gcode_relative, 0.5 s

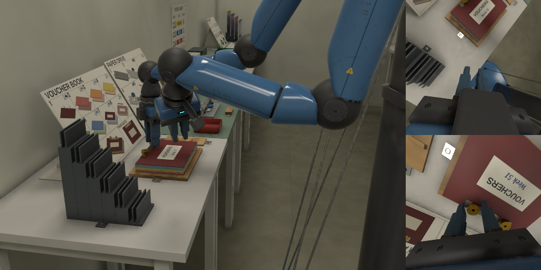R 543 -335 60, 0 0 -100, -49 87 0, 32. L 445 -18 194, 0 -53 -85, -94 -28 18, 16. Base. Camera 415 933 533, -3 -94 -34, -100 3 0

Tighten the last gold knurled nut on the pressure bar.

T1 G91 G1 X-0.1 Y-0.8 Z0.0 A0.1 B0.0 C59.9 S32.2
